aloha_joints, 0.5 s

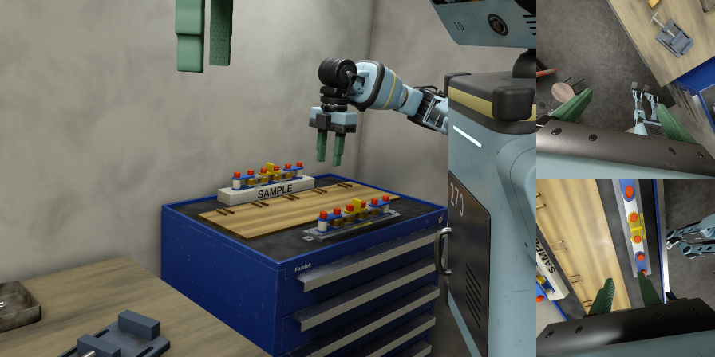R joints 61 87 -35 123 -81 105 -11, 305 -428 1137, 2 1 -100, -74 67 0, 40. L joints -19 146 40 67 136 -106 16, 439 362 1399, 0 0 -100, 0 -100 0, 110. Torso joints 516. Base. Camera 331 850 1418, 9 -96 -26, -99 -11 6
[-0.332, 2.548, 0.701, 1.162, 2.367, -1.848, 0.282, 1.00, 1.060, 1.515, -0.609, 2.154, -1.422, 1.832, -0.197, 0.37, 0.516, 0.000, 0.000, 0.000]

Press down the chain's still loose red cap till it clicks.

[-0.333, 2.548, 0.701, 1.161, 2.367, -1.848, 0.282, 1.00, 1.090, 1.467, -0.590, 2.082, -1.441, 1.900, -0.233, 0.64, 0.516, 0.000, 0.000, 0.000]
